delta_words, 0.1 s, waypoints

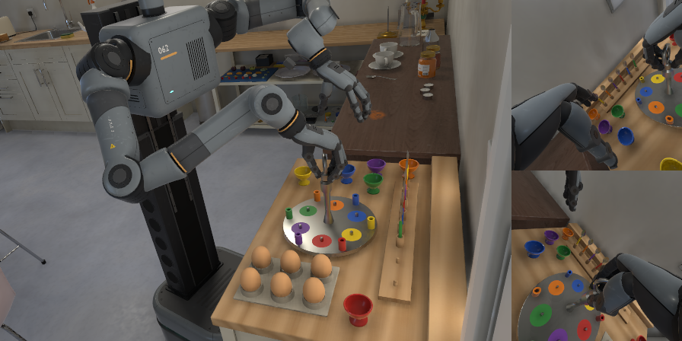R 89 496 815, 2 100 -1, 100 -2 -1, 11, tips 17 33 123, 25 59 124, 6 62 125, -13 56 121. L 164 443 1011, 0 100 0, -82 0 58, 96, tips 17 13 122, 29 -106 123, 6 -107 125, -18 -107 121. Base. Camera 655, -7 50 86, 99 14 0

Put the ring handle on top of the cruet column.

R down 4 cw 11 close 11t502514496i500496499m500493498r500501500 L right 1 near 1 tipaway 0 B500500500
